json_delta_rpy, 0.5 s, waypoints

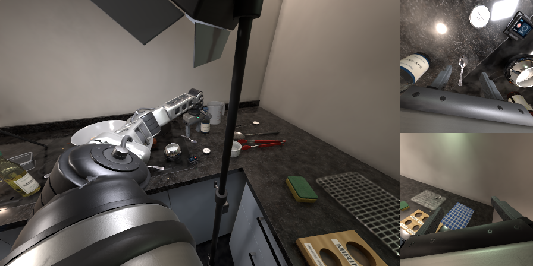R 223 -380 492, 95 -12 -29, 2 -91 42, 110. L 426 617 82, -2 12 -99, -99 -15 0, 66. Base. Head 55 32. Camera 91 73 474, 49 69 -53, 82 -57 0

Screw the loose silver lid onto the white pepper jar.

{"right": {"position": {"x": 0.4, "y": 0.0, "z": 0.2}}, "left": {"position": {"x": 12.2, "y": -106.4, "z": -7.1}, "rotation": {"roll": -7.2, "pitch": -0.9, "yaw": -4.5}}}
